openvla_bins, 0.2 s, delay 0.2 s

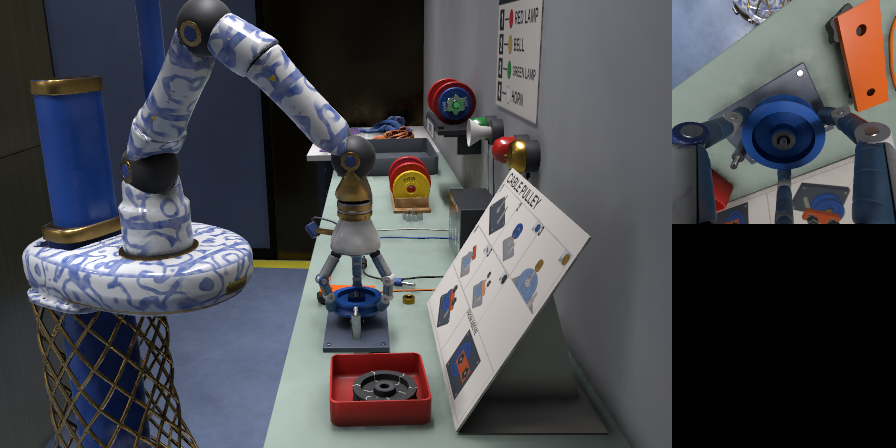R 37 131 1142, 3 96 27, 89 -15 43, 83, tips 0 -50 146, 43 25 146, -42 25 146. Base. Camera 1345, -3 -96 -27

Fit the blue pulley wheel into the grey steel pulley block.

128 131 129 128 128 128 123 128 128 128 128 128 128 127 127 129 128 128 128
